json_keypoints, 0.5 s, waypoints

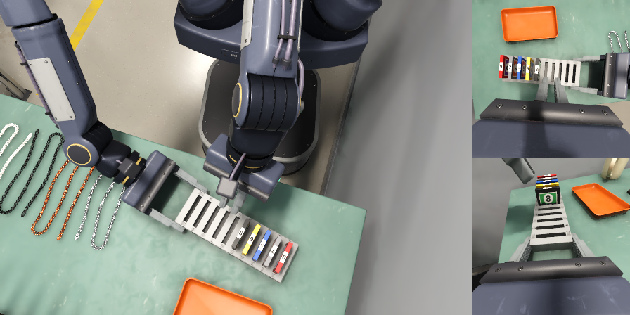R 562 -117 819, 33 83 -45, 93 -37 0, 77. L 562 -32 913, 40 -16 -90, -37 -93 0, 12. Camera 686 -2 1501, -33 -5 -94, -13 99 -1
{"right": {"points": [521.8, -216.1, 873.3, 516.6, -98.7, 819.0, 606.6, -135.1, 818.6]}, "left": {"points": [514.2, -12.0, 1020.8, 556.4, -46.6, 912.7, 568.3, -16.8, 912.6]}}

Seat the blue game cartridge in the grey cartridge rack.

{"right": {"points": [496.8, -245.9, 873.2, 496.0, -130.5, 818.7, 577.0, -162.6, 818.9]}, "left": {"points": [548.0, 20.2, 1001.3, 590.3, -14.2, 893.2, 602.4, 15.6, 893.3]}}
